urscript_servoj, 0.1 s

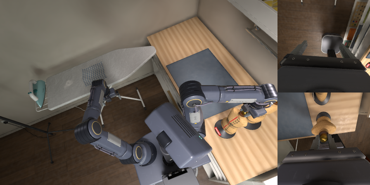R joints 118 -27 9 108 10 79 164, 31 -469 366, 0 0 -100, -100 4 0, 26. L joints -16 17 -10 96 -18 70 13, 443 221 301, 0 0 -100, 0 -100 0, 110. Torso joints 526. Base. Camera -107 17 1260, 48 1 -87, -32 -93 -19
servoj([2.0553, -0.4642, 0.1613, 1.8840, 0.1822, 1.3855, 2.8545]) # right
rq_move(194) # right
servoj([-0.2731, 0.2977, -0.1703, 1.6755, -0.3176, 1.2291, 0.2251]) # left
rq_move(0) # left
set_torso([0.526])
set_base([0.000, 0.000, 0.0000])

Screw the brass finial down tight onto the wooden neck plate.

servoj([2.0791, -0.4652, 0.1767, 1.8837, 0.1926, 1.3870, 2.8907]) # right
rq_move(209) # right
